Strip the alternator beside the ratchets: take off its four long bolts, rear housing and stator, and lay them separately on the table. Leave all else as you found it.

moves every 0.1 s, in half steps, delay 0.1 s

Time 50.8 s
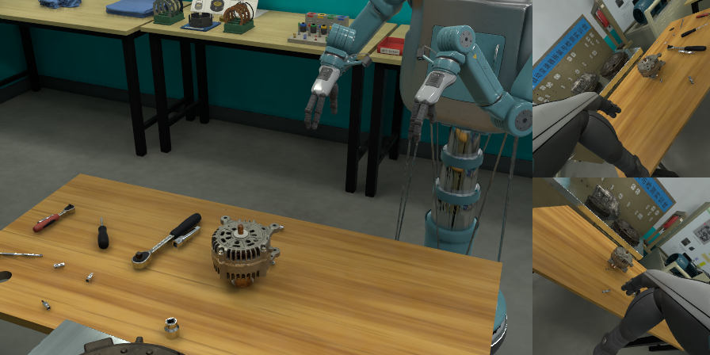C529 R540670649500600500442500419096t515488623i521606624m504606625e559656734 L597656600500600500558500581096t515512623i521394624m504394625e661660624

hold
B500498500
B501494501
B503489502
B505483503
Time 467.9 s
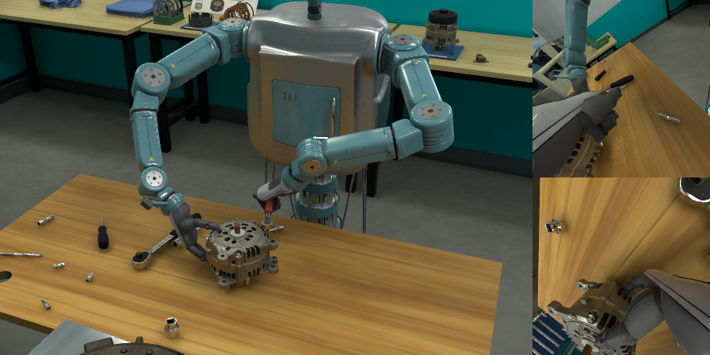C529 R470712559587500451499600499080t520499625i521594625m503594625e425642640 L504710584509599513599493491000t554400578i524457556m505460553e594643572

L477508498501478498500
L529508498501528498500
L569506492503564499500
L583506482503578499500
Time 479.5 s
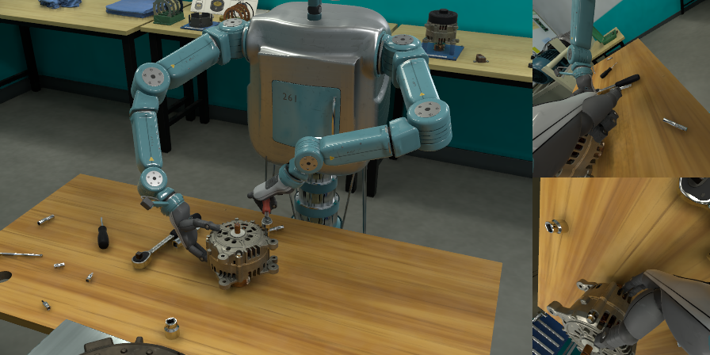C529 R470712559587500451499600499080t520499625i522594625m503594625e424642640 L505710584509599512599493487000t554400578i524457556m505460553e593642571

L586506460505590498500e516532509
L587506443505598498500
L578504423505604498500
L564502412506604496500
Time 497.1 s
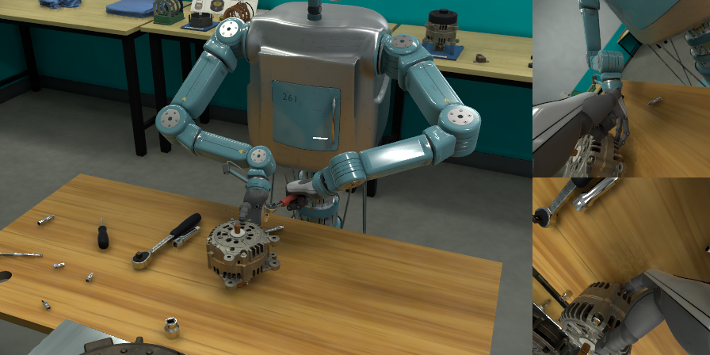C529 R486712567484499401500600499092t516493624i521604625m504597625e438675650 L518704573479598501576517437000t554400578i524457556m505459554e610648576

Rm500495500
Rt500507501i500496501m500499500
Rt500524503i500486504m500494500
Rt501543499i499474504m500487499
Rt502555493i499467502m500480498
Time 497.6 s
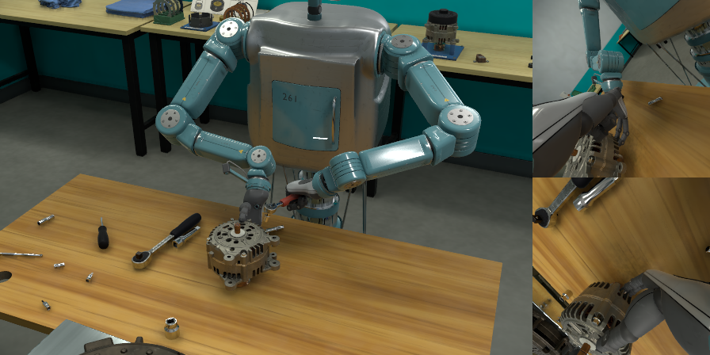C529 R486712567484499401500600499084t516498625i521598626m504595625e438675650 L518704573479598501576517437000t554400578i524457556m505459554e610648576

hold
Rt503554492i499468501m500479498
hold
hold
Ri499470501
hold
hold
hold
Ri499470501
hold
hold
hold
hold
hold
hold
hold
hold
hold
hold
Rm501480498
Ri499471501
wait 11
Rm500479498
hold
hold
hold
hold
hold
Rt502554492
hold
hold
hold
hold
hold
hold
hold
hold
hold
R496500498500496500500
R494500499500492500500
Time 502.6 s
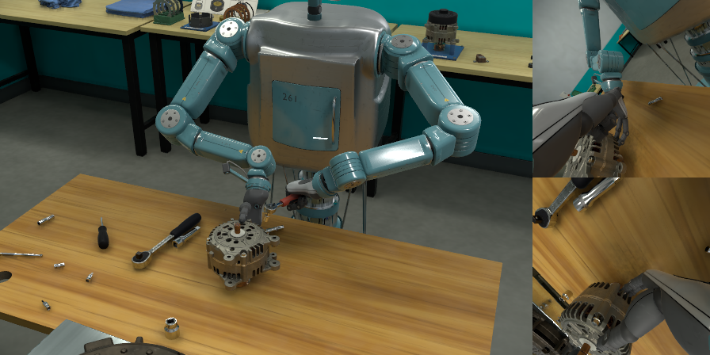C529 R486712567484500401500600500081t515498625i521595627m504594626e438675650 L518704573479598501576517437000t554400578i524457556m505459554e610648576

R488500501500484500500
R485500500500476500500
R478502499500468500500
R477502498500464500500
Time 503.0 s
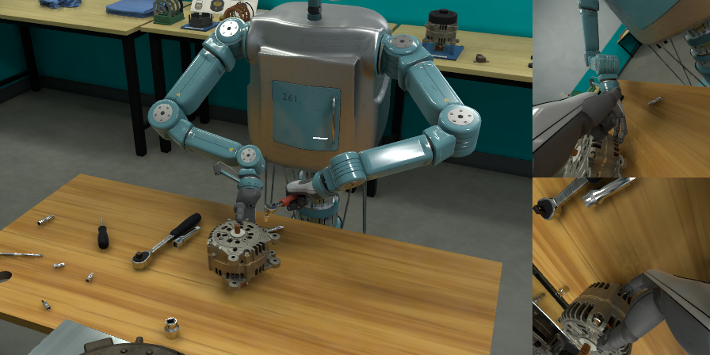C529 R484712567498500400500600500081t515498625i521595627m504594626e432672652 L518704573479598501576517437000t554400578i524457556m505459554e610648576

R476502496500462500500
R476502494500462500500
R475502493499462502500i499472501
R477502492500462500500
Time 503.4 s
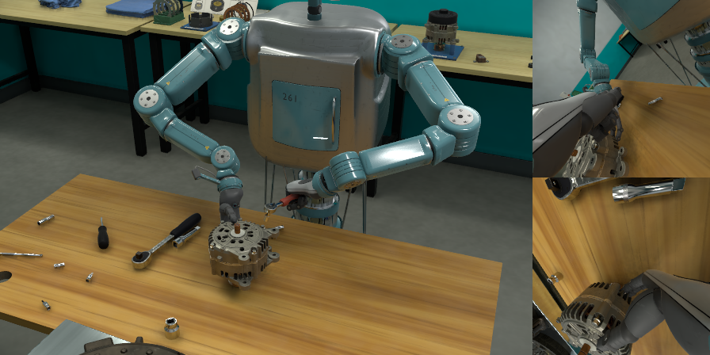C529 R480712567524500403500600500081t515498625i521595627m504594626e422664657 L518704573479598501576517437000t554400578i524457556m505459554e610648576

R478502490500462500500
R479502488500462500500
R480502487499462502500
R481502485500462500500m501480498
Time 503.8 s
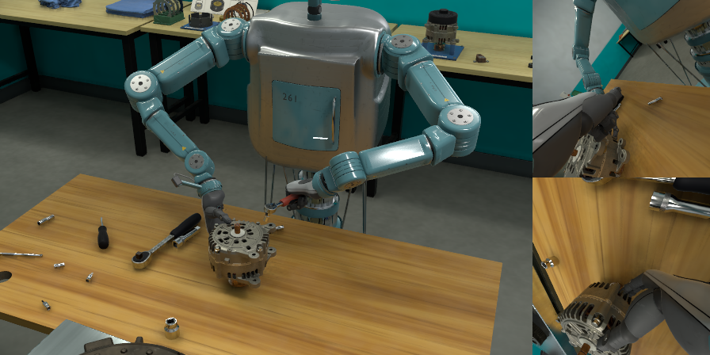C529 R476712566550500413500600500081t515498625i520595627m504594626e416653657 L518704573479598501576517437000t554400578i524457556m505459554e610648576

R481502483500462500500t503555492i500472501
R482500481500464500500
R484500482499464502500
R485500480499464502500
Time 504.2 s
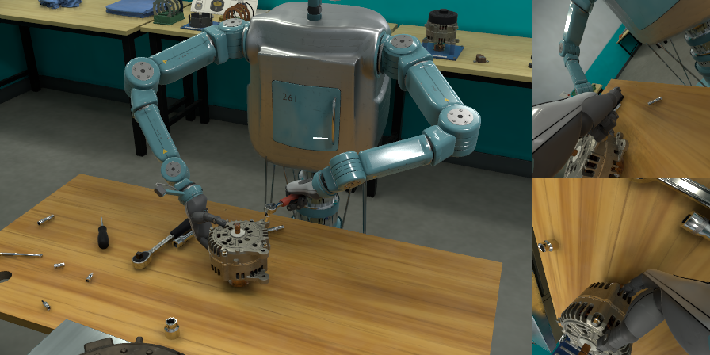C529 R473712563571499429501600500081t515498625i521595627m504594626e418641648 L518704573479598501576516437000t554400578i524457556m505459554e610648576

R487500481499466502500
R490500482500472500500e525510474
R494500489500480500500
R496500494499486502500
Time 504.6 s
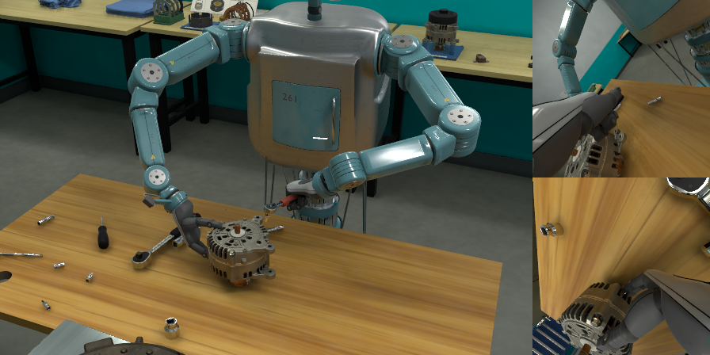C529 R471712560585500447501600500081t515498625i521595627m504594626e423639641 L518704573479598501576517437000t554400578i524457556m505459554e610648576

hold
Ri499472501m500479498
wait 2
R500500500500500500500
hold
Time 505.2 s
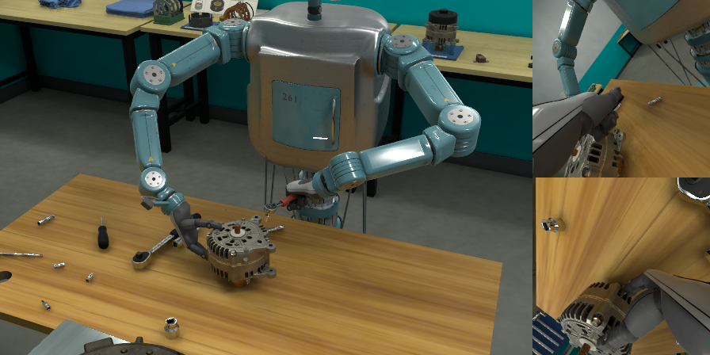C529 R471712560587500451500600500081t515498625i521595627m504594626e425640639 L518704573479598501576517437000t554400578i524457556m505459554e610648576

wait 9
L500512500500496500500
L500524500502492501500
L502532501503490499500
L500530500503490499500
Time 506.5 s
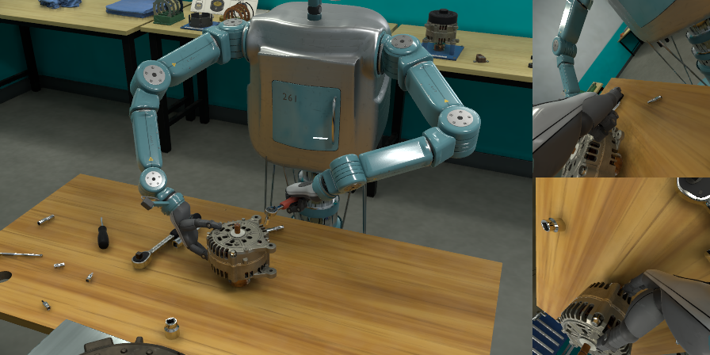C529 R471712560587500451500600500081t515498625i521595627m504594626e425640639 L517707573479598501577517439000t554400578i524457556m505459554e610649576

L499526502503494497500
L501520503506500496500
L502516505509502495500
L503514503510502493500
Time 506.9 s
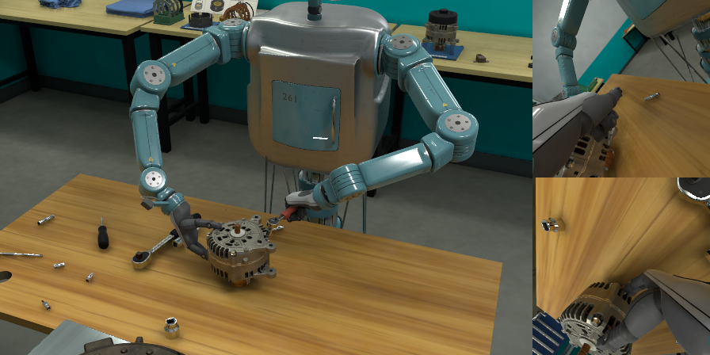C529 R471712560587500451500600500081t515498625i521595627m504594626e425640639 L518713573481598503580517443000t555400578i524457556m505459554e609652577

Ri499473501 L505510504510500492500
L504506506510498492500e487494494
Rm501479498 L503506503507498494500
Rt503554492 L504504500503498497500
